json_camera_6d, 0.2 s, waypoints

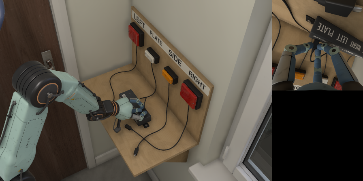R 24 80 1351, 72 4 69, -48 -68 55, 5, tips 0 -21 145, 6 2 147, -3 2 145. Base. Camera 1109, 0 -68 -73
{"arm": {"position": [0.024, 0.080, 1.351], "rotation": [-0.496, 0.727, 0.474, -0.480, -0.685, 0.548], "gripper": 0.005, "thumb": [0.000, -0.021, 0.145], "index": [0.006, 0.002, 0.147], "middle": [-0.003, 0.002, 0.145]}, "base": [0.000, 0.000, 0.000]}

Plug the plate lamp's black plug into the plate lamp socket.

{"arm": {"position": [0.025, 0.079, 1.351], "rotation": [-0.501, 0.725, 0.473, -0.480, -0.688, 0.545], "gripper": 0.049, "thumb": [0.000, 0.014, 0.122], "index": [-0.037, -0.021, 0.096], "middle": [0.037, -0.021, 0.097]}, "base": [0.000, 0.000, 0.000]}
